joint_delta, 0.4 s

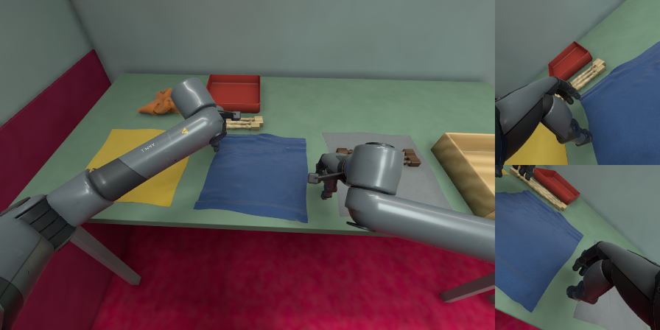R joints 25 76 -47 142 29 -76 79, 472 -192 65, 0 1 -100, 100 -8 -1, 32, tips 17 22 124, 26 71 125, 6 71 125, -15 71 121. L joints 46 37 -46 100 30 -79 55, 648 89 74, 0 -2 -100, -100 5 0, 70, tips 16 -4 124, 27 -90 125, 6 -90 125, -16 -90 121. Torso joints 585. Base. Head 0 49. Camera 128 0 537, 66 0 -75, 0 -100 0

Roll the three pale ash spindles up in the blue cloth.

R481556522503525549497501t500499500i500499501m500500500r500500500 L612406478240529597434501t500500500i500500500m500500500r500500500 B500500500 E500500
